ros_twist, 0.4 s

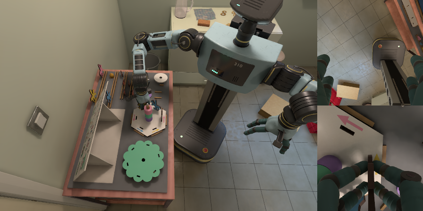R 376 -324 68, -2 -2 -100, -49 -87 2, 0, tips 18 -8 130, 19 8 131, -19 8 131, -19 -8 131. L 355 253 307, 0 0 -100, 0 -100 0, 112, tips 19 66 131, 19 -66 131, -19 -66 131, -19 66 131. Base. Camera 790 59 936, -45 -30 -84, -55 83 0

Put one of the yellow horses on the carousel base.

right_twist: {linear: {x: 0.000, y: -0.003, z: 0.008}, angular: {x: 0.00, y: 0.00, z: 0.00}}
right_gripper: {position: 0.020}
right_thumb: {thumb_x: 0.000, thumb_y: -0.041, thumb_z: 0.008}
right_index: {index_x: 0.000, index_y: 0.047, index_z: 0.008}
right_middle: {middle_x: 0.000, middle_y: 0.047, middle_z: 0.008}
right_ring: {ring_x: 0.000, ring_y: -0.049, ring_z: 0.008}
left_twist: {linear: {x: 0.001, y: -0.001, z: 0.000}, angular: {x: 0.00, y: 0.00, z: 0.00}}
left_gripper: {position: 0.112}
left_thumb: {thumb_x: 0.000, thumb_y: 0.000, thumb_z: 0.000}
left_index: {index_x: 0.000, index_y: 0.000, index_z: 0.000}
left_middle: {middle_x: 0.000, middle_y: 0.000, middle_z: 0.000}
left_ring: {ring_x: 0.000, ring_y: 0.000, ring_z: 0.000}
cmd_vel: {linear: {x: 0.000, y: 0.000}, angular: {z: 0.000}}
